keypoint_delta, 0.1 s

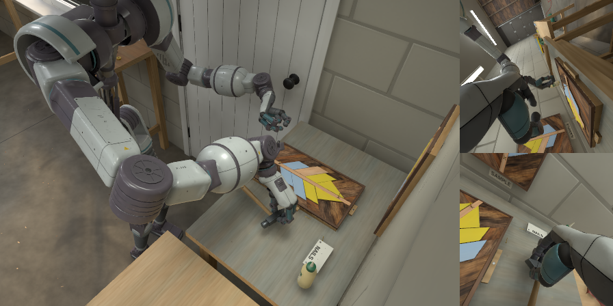R 194 976 645, -4 100 -5, 61 -1 -79, 14, tips 22 40 153, 34 72 154, 10 75 154. L 246 900 999, 72 12 -69, 67 15 73, 6, tips 24 -39 133, 26 -77 135, 9 -54 92. Base. Camera 1897, 2 73 69, 100 -3 0

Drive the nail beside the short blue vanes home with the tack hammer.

R494468507526499521511501543t503534486i497484494m498483492 L499501500501500500501500500t500500500i500500500m500500500 B500500500
